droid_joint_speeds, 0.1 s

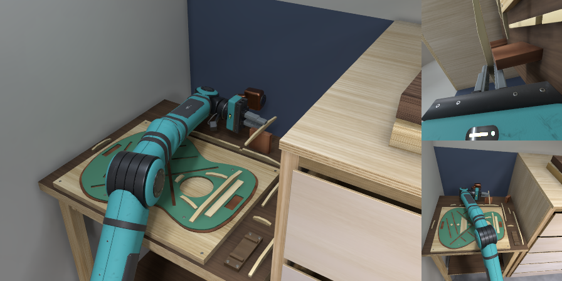R joints 3 40 63 -81 107 16, 943 -256 53, -37 -93 -7, 3 7 -100, 13. Camera -284 -397 822, 80 20 -56, 23 -97 -2

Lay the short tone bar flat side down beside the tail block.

[0.00, 0.00, -0.01, 0.00, 0.00, -0.03, 0.79]
